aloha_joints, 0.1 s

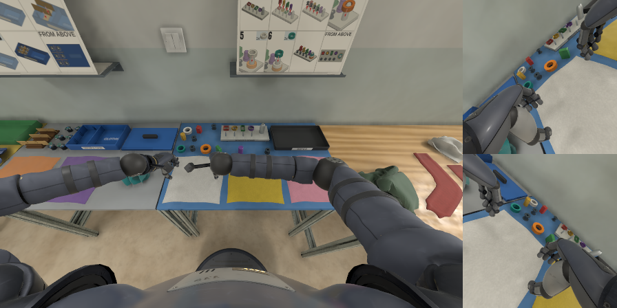R joints 58 13 -88 98 23 -78 80, 491 72 73, -1 5 -100, 98 18 0, 54, tips 16 15 124, 21 83 126, 4 85 125, -12 82 122, -27 84 109. L joints 62 66 -93 113 34 -43 63, 493 262 67, -1 -6 -100, -99 17 0, 50, tips 15 -14 124, 21 -79 125, 4 -79 125, -12 -80 122, -27 -81 109. Torso joints 754. Base. Head 0 52. Camera 125 0 659, 62 0 -79, 0 -100 0
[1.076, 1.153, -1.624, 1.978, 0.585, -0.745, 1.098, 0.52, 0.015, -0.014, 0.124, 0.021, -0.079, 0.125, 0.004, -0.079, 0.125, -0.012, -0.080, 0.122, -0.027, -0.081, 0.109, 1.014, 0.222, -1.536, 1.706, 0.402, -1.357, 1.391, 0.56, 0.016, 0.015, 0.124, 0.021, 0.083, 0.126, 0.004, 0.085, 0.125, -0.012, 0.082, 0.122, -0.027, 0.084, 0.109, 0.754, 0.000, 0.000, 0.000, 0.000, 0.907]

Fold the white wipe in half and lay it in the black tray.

[1.051, 1.140, -1.624, 1.956, 0.554, -0.729, 1.115, 0.52, 0.015, -0.014, 0.124, 0.021, -0.079, 0.125, 0.004, -0.079, 0.125, -0.012, -0.080, 0.122, -0.028, -0.082, 0.110, 0.999, 0.219, -1.550, 1.683, 0.383, -1.332, 1.398, 0.45, 0.015, 0.018, 0.124, 0.021, 0.078, 0.125, 0.004, 0.081, 0.125, -0.012, 0.080, 0.122, -0.028, 0.082, 0.109, 0.755, 0.000, 0.000, 0.000, 0.001, 0.907]
